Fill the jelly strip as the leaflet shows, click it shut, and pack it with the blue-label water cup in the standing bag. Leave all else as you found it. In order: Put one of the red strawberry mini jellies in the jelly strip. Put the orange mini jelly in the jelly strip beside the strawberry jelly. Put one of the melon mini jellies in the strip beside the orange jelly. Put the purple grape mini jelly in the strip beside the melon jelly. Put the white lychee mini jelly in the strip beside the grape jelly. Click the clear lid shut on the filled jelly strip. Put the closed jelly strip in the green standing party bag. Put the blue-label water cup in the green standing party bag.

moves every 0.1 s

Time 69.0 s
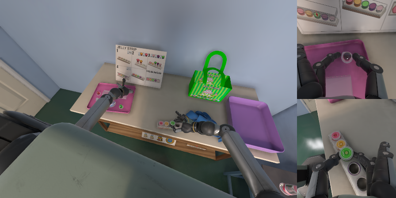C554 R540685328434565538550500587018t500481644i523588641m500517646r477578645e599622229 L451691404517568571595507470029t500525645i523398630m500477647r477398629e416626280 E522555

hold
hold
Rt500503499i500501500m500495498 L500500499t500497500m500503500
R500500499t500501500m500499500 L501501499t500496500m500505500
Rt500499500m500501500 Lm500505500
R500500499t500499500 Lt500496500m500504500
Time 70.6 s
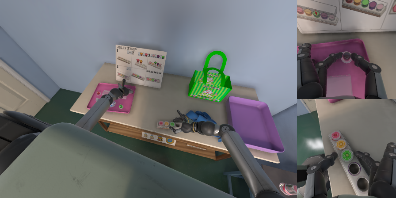C554 R540685328434565538550500587045t500468645i523600632m500531646r477601631e599622229 L452691404517568571595507470018t500520645i523411639m500484646r477410639e416627280 E522555

R500485499r500502498 L501486499501501501500i500507504r500505503
R501480499 L506476495504508505500i500507504r500504502e485495498
R502477500500501501500 L512468490509517510500i500507504r500501500e475491495
R504476500500503504500 L519470484516527516500r500502501e470487494
R506476500500505506500 L527476479520534521500t500492497m500511496r500504502e468484497
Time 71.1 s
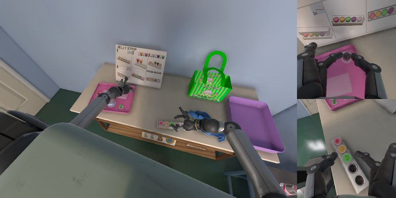C554 R541675329433563539551501586046t500467645i523602630m500531646r477602629e602621227 L457679400525562575582527450018t500520645i523421645m500484646r477415642e406623277 E522555

R509477500499506508500 L531480476522537524500
R511478500499507510500 L533480476523537525500
R512479501499508511500 L534481476525536525500
R511480501499508512500 L534482475527535524500r500502501
R511479501499508512500 L535482474529534523500
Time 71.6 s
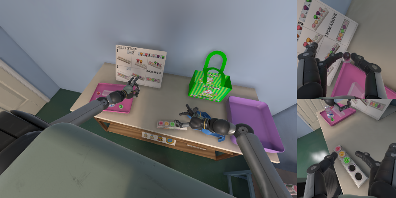C554 R546663330428551547561514578046t500467645i523602630m500531646r477602629e604621221 L476668388551547572513578439018t500520644i523422645m500484646r477419644e392613279 E522555

R511480500498507512500 L536482474531533522500
R512481500498507512500 L537483473533531521500
R512482501499507513500 L538483474534529519500r500501500
R511482501499507513500 L539484473536528518500
R511483500498506513500 L539485472539527517500
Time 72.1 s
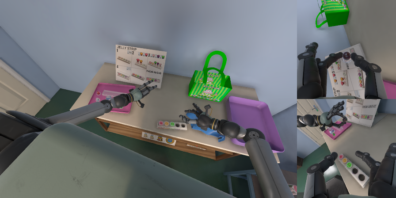C554 R553652331425536555566532568046t500467645i523602630m500531646r477603629e603622216 L497659374574531559457590505018t500520644i523422645m500484646r477421645e390609285 E522555

R511483501498505513500 L539485472541525516500r500501500
R511484501498505513500 L541485472542523514500
R511484501499505513500 L542486471543521512500
R510484501499505513500 L542487470545519511500
R507485503498505512500 L542486470546517510500
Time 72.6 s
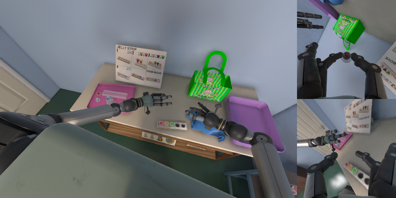C554 R559643332423519561561550561046t500467645i523602630m500531646r477603629e601623213 L521651359590514541457539581018t500520644i523422645m500484646r477422645e396611291 E522555

R502488506498504510500 L543486470547515508500e522505517
R493494510500502506500 L543487471548513506500
R486499513 L541488472545510505500
R489500509 L525493482528506503500
R496500502500500500500 L507497494
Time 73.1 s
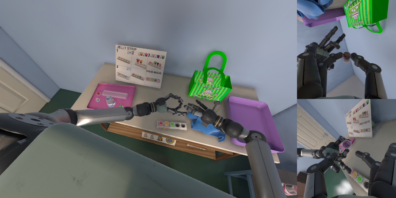C554 R555640337424513564558557558046t500467645i523602630m500531646r477603629e597625216 L542645345597500526476464590018t500520644i523422645m500484646r477422645e408614299 E522555

L499499498
hold
hold
hold
hold
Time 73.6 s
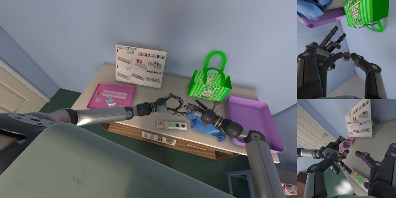C554 R555640337424513564558557558046t500467645i523602630m500531646r477603629e597625217 L542645345597500525476464590018t500520644i523422645m500484646r477422645e408614299 E522555

L499500500
hold
hold
hold
R488502511t500503500m500497500
R477504521499500500500t500505500m500495500
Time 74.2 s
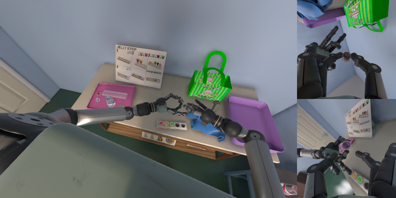C554 R553641339424513564558557558045t500468645i523602630m500531646r477603629e596626219 L542645346597500525476464590018t500520644i523422645m500484646r477422645e407614299 E522555

R477503520
R485502512t500502500
R493501504t500506499i500499501m500492498r500497503
Rt500501500i500500499m500499500r500501500
Rt500504499i500499500m500495499r500499501 L500499498
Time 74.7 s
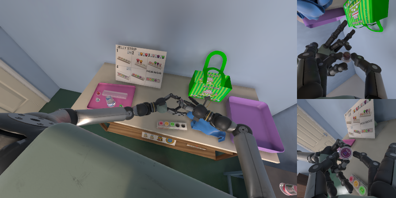C554 R547642345424513564558558557031t500474645i523602630m500523645r477602630e593627224 L542645345597500525476464590018t500520644i523422645m500484646r477422645e408614299 E522555

Rt500499500i500502498m500503501r500501499
Rt500501500i500503497m500500501
Rt500504501m500497501
R500499500501499499500
Rt500504500m500495500
Rt500505500m500496500
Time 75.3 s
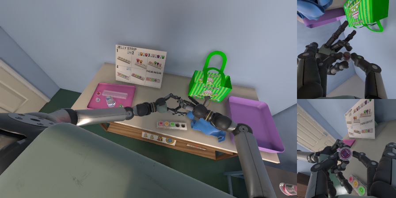C554 R547642345424513563558557558025t500477645i523599632m500520647r477601631e593626225 L542645345597500525476464590018t500520644i523422645m500484646r477422645e408614299 E522555

Rt500503499i500503497m500495499r500501499
Rt500507498i500501499m500490497r500499501
Rt500510496i500498502m500485494r500495504
Ri500495504r500493506
Rt500510497i500494504r500493506
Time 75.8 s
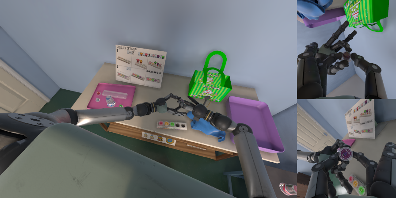C554 R547642345424513563558557558018t500480644i523596635m500516646r477597634e593626225 L542645345597500525476464590018t500519644i523422645m500484646r477422645e408614299 E522555

Ri500494504m500487495r500494505
Ri500495504r500495504
Ri500493504
Rt500509497r500498502
Ri500496502m500488495 Le501505493
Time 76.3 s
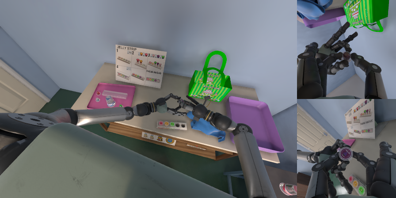C554 R547642345424513563558557558018t500480644i523586642m500516646r477589640e593626225 L542645345597500525476464590018t500519644i523422645m500484646r477422645e408614299 E522555

Ri500496502m500488496 Le502511485
Rt500508497i500495502r500498501 Le504513481
Le505514480
Ri500496502m500488496r500497502 Le506513481
Ri500497501r500497502 L499499500e508513481
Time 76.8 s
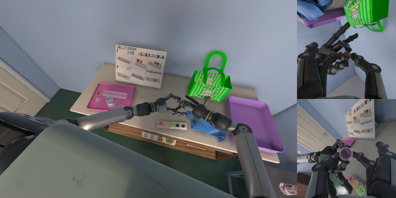C554 R547642345424513563558557558018t500480644i523580644m500517646r477587641e593626225 L542645345597500525476464590018t500519644i523422645m500484646r477422645e410620289 E522555

Rt500508498m500489496 Le509513481
Rr500499500 Lt500496499m500506498e509511484
R500500498 Lt500499500m500501500
R500501498t500507497 L499500500t500501500m500499500
Rt500507498m500490497r500497501 L499501500501500500500
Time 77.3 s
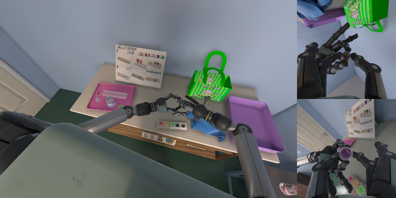C554 R547642345424513563558557558018t500480645i523577645m500517646r477584642e593626225 L542646345597500525477464590020t500519644i523422645m500481647r477422645e413624283 E522555

R504497497t500506498m500491497r500496502 L490501499498499500500t500502500m500500499
R515490491r500495502 L469502498493498499500t500502500
R519488487501499497500r500496502 L453499500485497497500t500505500m500498499
R511494488502497491500t500505498i500501500m500491497 L449491503475496494500t500509500i500488493m500492500r500489494
R502504490502496487500 L450486507468494493500i500486492m500492500r500486492
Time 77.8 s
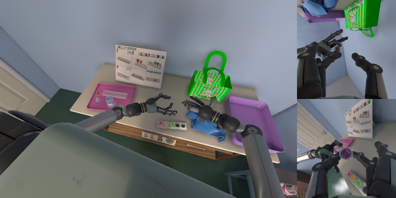C554 R553639341423517562560552560019t500480645i523577645m500517646r477579645e598624222 L525645346595502530471486595028t500524644i523420644m500478646r477420644e400620276 E522555

R497511492502495485500i500502500 L449487509465492492500i500486492r500482490
R495516493502494484500r500501499e512492503 L449491509464490492500i500487491m500497500r500486491
R494520492502493484500t500506498 L450494508465489492500i500490492r500490493e475484474
R494523492502493485500m500490496r500500499 L450495508466488492500i500495496r500495496e477484475
R494525492502493485500r500499500 L449497509466487492500i500496496e479482476
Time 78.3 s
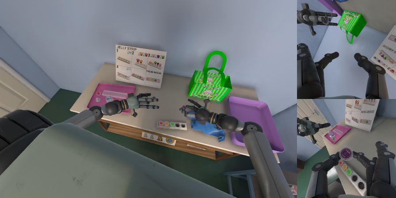C554 R550650337425537555565531569019t500480644i523580645m500517646r477579644e603621223 L496640351589512544457551574039t500530644i523402633m500472646r477400631e384610262 E522555

R494526492502492485500r500499501 L449500509467485492500r500498498e482483476
R494527492502491485500m500489496 L449502508467482490500i500496496r500498498
R493528492502491486500t500507498 L450503508468479487500i500498498
R493529492502491486500 L451504509468476485500i500495496r500497497
R494531492502490486500 L451506508468473482500
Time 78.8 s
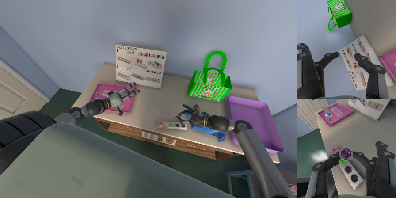C554 R547666333430555545559510580018t500480644i523580645m500517646r477578645e605620227 L468642356574526562458590512039t500530644i523402634m500472646r477400631e378603247 E522555

R494531492501490486500 L453507508470470480500
R495524493501492489500 L454508508472468478500
R498512496 L454509508474467476500i500498498
L454509508476467475500
L453510508478467474500
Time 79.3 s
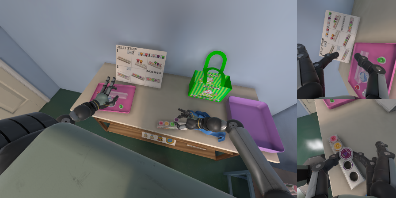C554 R545677331434564539551500586018t500481644i523580645m500517646r477578645e604619230 L441647361544538581512587453039t500530644i523399631m500472646r477400631e386607230 E522555

L452512508480466474500i500498498
L453512509483467474500
L452512510485466472500
L452513509487466472500i500497497
L453513509488466473500
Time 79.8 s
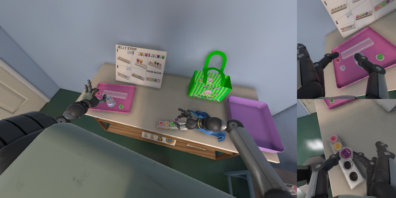C554 R545677331434564539551500586018t500481644i523580645m500517646r477578645e604619230 L413654366512550586580546462039t500530644i523399631m500472646r477400631e397615227 E522555

L454512509487464473500
L460516509488467476500
L470526510491476483500e511513523
L480537511495485490500e509510521
L488545512
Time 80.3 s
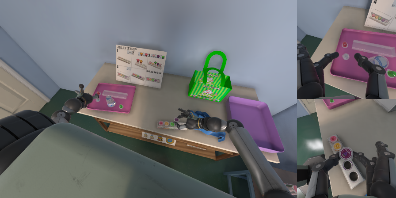C554 R545677331434564539551500586018t500481644i523580645m500517646r477578645e604619230 L394668371492564576600507505039t500530644i523399631m500472646r477400631e404623237 E522555

L495539508499499500500
L498519503
hold
hold
hold
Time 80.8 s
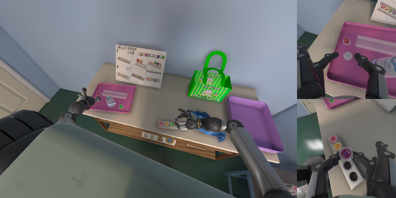C554 R545677331434564539551500586018t500481644i523580645m500517646r477578645e604619230 L392679373491565576600507506039t500530644i523399631m500472646r477400631e406625241 E522555

R500499499
L501499499
hold
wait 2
R507506495500500499500 L501511506t500498500i500498498m500502500r500498498
R514513491 L502522512500499500500t500496500m500504500
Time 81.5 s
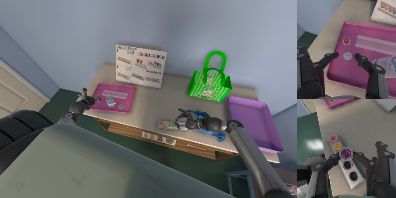C554 R546678331435565539551500586018t500481644i523580645m500517646r477578645e604619230 L392681374491565576600507506039t500530644i523400631m500473646r477400631e406625243 E522555

R513516492 L502522511
R507514495 L501518505t500499500m500501500
R502511496 L500513501t500496500i500499499m500506499r500498498
R500508498 L500508500t500498500i500497497m500501500r500497497
R500504499 Lt500497500i500498498m500504499r500497497
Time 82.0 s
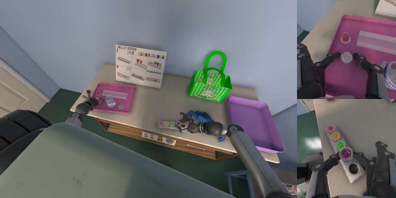C554 R550685328435565539551500586018t500481644i523580645m500517646r477578645e604620228 L393690378490565576600507507029t500525644i523401632m500478646r477401633e409627248 E522555

L500500499t500500501i500497497m500499501
R500500499 Lr500497498
Li500497498m500498501
Rt500505499m500492497 Lt500498500i500496496m500501500r500496496
Rt500502500m500497499 L500500499t500495500m500505500
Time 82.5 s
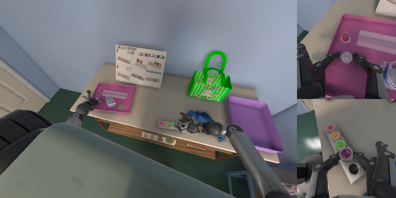C554 R550686328435565539551500586018t500480644i523580645m500517646r477578645e604620228 L392690378490565576600507507030t500525645i523400631m500477647r477399631e409627248 E522555

R500500499t500499500m500501500 L500501499t500494500
L500501499t500495500m500505500
R500500499m500501500 L500500499t500496499i500500501m500505499r500501501
Rt500499500 Lt500493498i500503503m500510497r500504503
Rt500497500m500503500 Lt500493497i500506505m500511496r500506505
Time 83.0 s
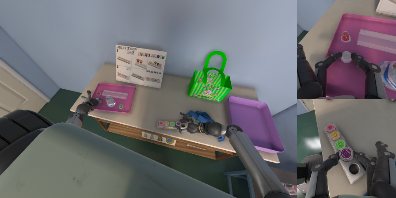C554 R550686328435565539551500586022t500479645i523580645m500519647r477578645e604620228 L392691378490565576600507507019t500520645i523398630m500482647r477399630e409627248 E522555

R500498499t500493500i500508496m500507500r500508496 Lt500492497i500506505r500506505
Rt500490500i500513492m500510500r500514492 Lt500493498i500506505r500506505
Rt500490500i500516489m500509500r500517490 Lt500494498i500506505m500509497r500506505
R501499499i500514490m500506500r500513491 Li500507505r500507505
Rt500497500i500511492r500511491 Li500507505r500507504
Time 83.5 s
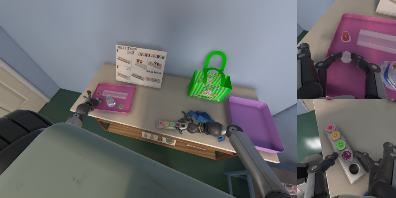C554 R550686328435565539551500586043t500468645i523595635m500529647r477594636e604620228 L392691378490565576600507507018t500519645i523407637m500483646r477408637e409627248 E522555

Ri500507495r500508494 Li500506504r500507504
R500498499i500503497 L500498499i500505503r500507504
R500492499r500503498 L500493499r500507504
R500486499i500502498 L500485499e494497497
R500484500i500503498 L501469498i500502501r500504502e491495494
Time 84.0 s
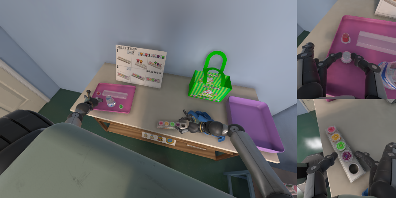C554 R550683328435565539551500586045t500468645i523599632m500531647r477602629e605619228 L392688377490565576600507507018t500519645i523415642m500483646r477418643e408627247 E522555

R500484500 L504454497502502501500e490494490
R501484499i500503497 L515453494507513510500e486490481
R501484499500500501500 L527459491512524520500i500502501e481485476
R501484501500502503500i500501499 L535463490515530525500e478482476
R502485502499504505500 L539466489516532527500e478480481
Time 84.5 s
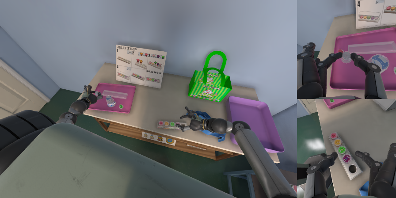C554 R550674329434564540552501585045t500468645i523603629m500531647r477602629e607618227 L403665375500552586592533480018t500519645i523417643m500483646r477420644e399620237 E522555

R502485502499505506500 L542470488515531528500e478480487
R502485502500506507500 L543473488513529527500
R502486502500506507500 L544476488514529527500
R502486502500505507500 L545478488515529527500
R502485503499505507500 L547480487517528527500
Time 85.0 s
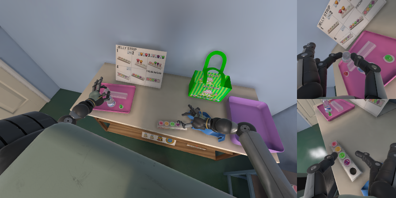C554 R551666331431556546560509580045t500468645i523603629m500531647r477602629e607619224 L428651370528536589540580455018t500519645i523417643m500483646r477420644e388610233 E522555

R502486502499505508500 L547481488518528526500
R502487502500505508500 L547484488520527525500
R502487502500505507500 L548487487522527524500
R502487502499504508500 L549489487524526523500e487492525
R502488503499504508500 L549490488525525521500
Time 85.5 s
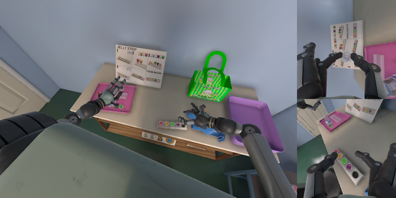C554 R552658332428547551565520574045t500468645i523603629m500531647r477602629e606620221 L455643364557525578478597486018t500519645i523417643m500483646r477420644e380604242 E522555

R502489503499505508500 L549493488526524520500
R502488502499505508500 L550494488527523519500
R502488502500504508500 L550496487528521517500
R502488502500504507500 L550497487528520515500
R502489502499504508500 L551499487529519514500
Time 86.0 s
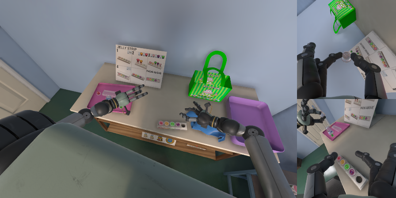C554 R553652334426537556567531568045t500468645i523603629m500531647r477602629e604621219 L483640358580514558453575546018t500519645i523417643m500483646r477420644e380606258 E522555

R502489502499504508500 L551500488529517513500
R502489502499504508500 L551502488530514511500
R502489502499503508500 L550502487530513509500
R502490502499503508500 L551503487530512509500
R502490503500503509500 L551503488530510509500
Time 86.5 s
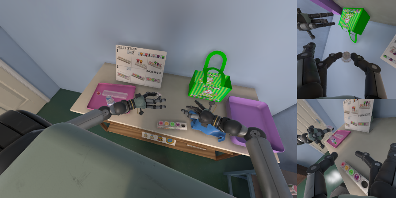C554 R554646336425527560565543563045t500468645i523603629m500531647r477602629e602623218 L512641351592505540460525588018t500519645i523417643m500483646r477420644e392615273 E522555

R502489503500503509500 L550504487530509508500
R501489502499503508500 L550504487530508507500
R501490502499503508500 L550504487530507507500
R501490502499503508500 L547504488529506507500
L529503492518504505500
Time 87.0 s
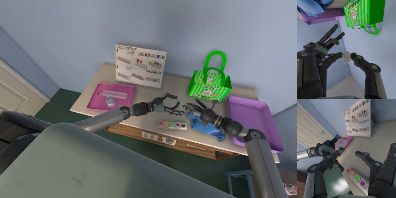C554 R555641338425516564561554558045t500468645i523603629m500531647r477602629e598624217 L540644345596500527474468591018t500519645i523417643m500483646r477420644e409622284 E522555

R500497499
hold
R499499499
hold
L500499500
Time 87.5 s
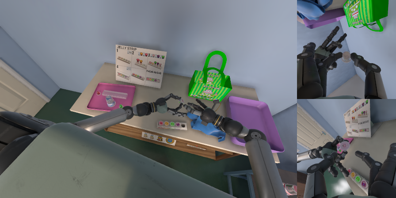C554 R555640338425516564561554558045t500468645i523603629m500531647r477602629e598624217 L542645345597501526476463590018t500519645i523417643m500483646r477420644e410622286 E522555

hold
L499499500
hold
hold
hold
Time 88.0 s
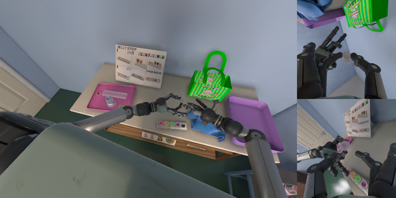C554 R555640338425516564561554558045t500468645i523603629m500531647r477602629e598624217 L542644345597501526476463590018t500519645i523417643m500483646r477420644e410622286 E522555

R487500508500500501500t500504500m500496500
R476502516t500505500m500495500
R478502516t500502499m500497499
R485501512t500506499i500497503m500491498r500498501
R493500505t500501500i500500501m500499500r500500499
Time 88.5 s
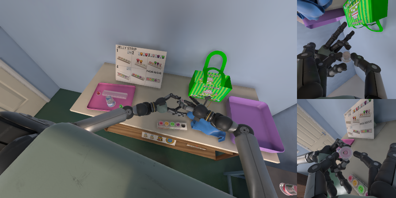C554 R546641345425515564560555558033t500472644i523602630m500524646r477601631e594626223 L542645345597501526476463590018t500519645i523417643m500483646r477420644e410622285 E522555

Rt500504499i500499501m500495499r500499500
Rt500500501i500501499m500502501r500502498
Rm500502501r500501500
Rt500500501m500500501r500501499
R500500500501501500500t500504500m500496500
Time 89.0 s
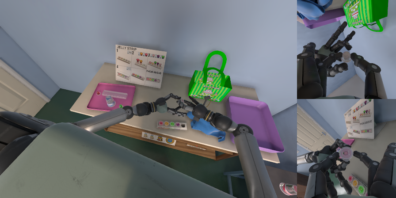C554 R546641345425515564560555558033t500473645i523601631m500524647r477603629e593626223 L542645345597501526476463590018t500519645i523417643m500483646r477420644e410622286 E522555

R501500499t500505500m500495500
Rt500505500m500495500 L500499499
Rt500505500m500496500
Rt500502500m500498500
Rt500505499i500500499m500493498r500503497
Rt500509497i500497502m500487495r500500499
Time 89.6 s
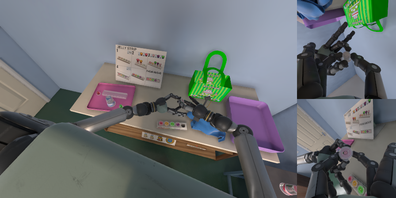C554 R547641345425514565561555558021t500479645i523600631m500518646r477598633e593627223 L542645345597501526476463590018t500519645i523417643m500483646r477420644e410622286 E522555

Rt500507497i500494505m500489496r500497503
Rt500507498i500494505r500495503
Ri500496503m500490497r500496503
Ri500496503r500495503
Rt500507498r500493504
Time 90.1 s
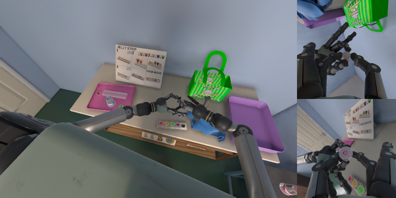C554 R547641345425515565561555558019t500480645i523592638m500517646r477591638e593627223 L542644345597501526476463590018t500519645i523417643m500483646r477420644e410622286 E522555

R500500499r500495503 Lt500496499i500501500m500507498
Ri500498501r500494503 Lt500499499m500502499
R500500499t500506498r500494503 L500500499t500501500i500499500m500499500
R500501499m500491497 L500500499i500499500
R501499498i500497501r500495502 L496501499t500501500
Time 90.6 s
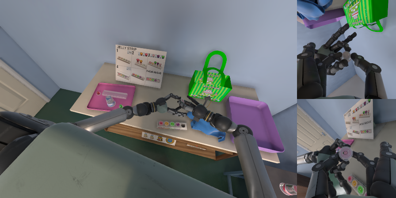C554 R547642345425515565561555558019t500480645i523588640m500517646r477582643e593627223 L542645345597501526476463590021t500520645i523417643m500481647r477420644e410622286 E522555

R510492494i500496502r500496502 L480505500495499501500t500501500m500499500
R520487488500499499500i500495503 L463507502487498503500t500503500m500497500
R517491487501497494500i500495503 L458503507473498506500t500507500i500494496m500493500r500493496
R509499490502494489500 L459499514460496509500t500510500i500489493m500491500r500486492
R504507492502491486500 L459498519455492510500t500512500i500485490m500489500r500484490
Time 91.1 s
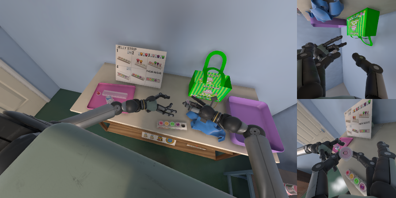C554 R554639340424520562563548561019t500480645i523582644m500517646r477578645e600623221 L525647349595519526473498596032t500526645i523412640m500475647r477414641e397614285 E522555

R502512493503490486500 L458500521456488510500t500513500i500488491m500488500r500486490
R500515493503490486500 L457501522457485511500t500513500i500491493m500488500r500490493
R500517492503490486500 L456502521459483511500t500511500m500489500
R500519492503490486500 L455503522460480511500r500496497
R501522492503489487500 L454505522461477512500i500497497
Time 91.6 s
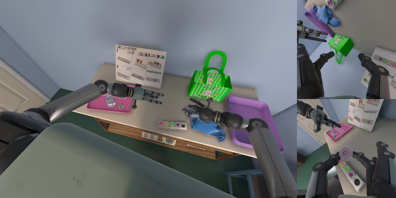C554 R554648336422538549560528575019t500480645i523581644m500517646r477578645e607618226 L500649360580556523443558558064t500541645i523399631m500459647r477398630e387601293 E522555

R500523493503488488500 L455506523464475512500
R500523493502488488500 L456508522467474512500
R500524492502488488500 L456509523469471513500i500497497
R501525492503488488500 L456509522472469513500
R500526492503487489500 L457509521475469514500
